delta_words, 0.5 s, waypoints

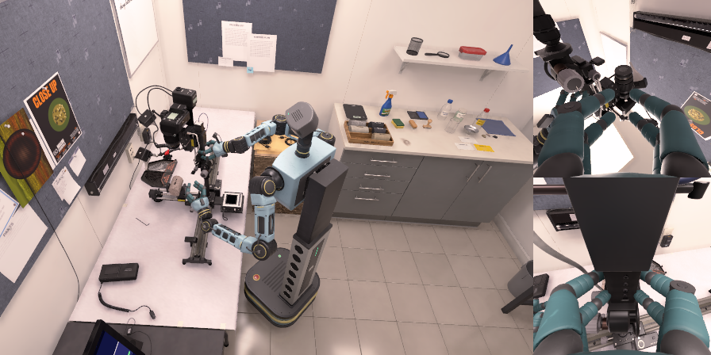R -245 1036 1269, -88 43 21, 23 0 97, 33, tips 19 -24 130, 19 25 130, -19 24 130, -19 -24 130. L -281 1131 1109, -47 -44 77, -83 -6 -55, 18, tips 19 17 131, 19 -17 131, -19 -17 131, -19 17 131. Base. Camera 1461, 6 68 73, 100 -8 0

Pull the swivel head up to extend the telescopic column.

R left 1 down 1 tipaway 0 close 14t500532486i501449460m501450464r501550460 L right 66 down 53 away 55 tipnear 13 ccw 10 tipright 14 open 1t500499500i500501500m500501500r500500500 B500500500
